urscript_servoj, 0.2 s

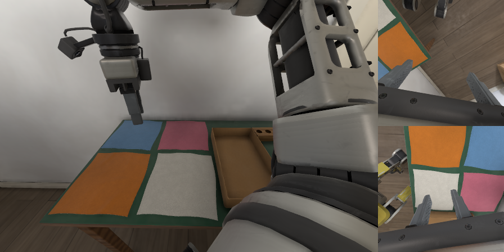R joints -36 144 61 105 -48 87 -5, 375 -147 968, 0 0 -100, 88 -47 0, 40. L joints 142 40 -111 103 -49 97 -122, 367 169 1006, 0 0 -100, 0 100 0, 110. Torso joints 226. Base. Head -43 36. Camera 104 -59 1116, 60 -55 -58, -68 -73 0
servoj([-0.6343, 2.5183, 1.0681, 1.8365, -0.8392, 1.5227, -0.0843]) # right
rq_move(162) # right
servoj([2.4849, 0.7042, -1.9307, 1.7911, -0.8605, 1.6981, -2.1360]) # left
rq_move(0) # left
set_torso([0.226])
set_base([0.000, 0.000, 0.0000])
set_head([-0.7488, 0.6202])

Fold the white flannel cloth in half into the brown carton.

servoj([-0.6345, 2.5166, 1.0666, 1.8356, -0.8403, 1.5245, -0.0870]) # right
servoj([2.4848, 0.7045, -1.9308, 1.7914, -0.8612, 1.6971, -2.1361]) # left
set_base([0.011, -0.001, -0.1256])
set_head([-0.7467, 0.6215])
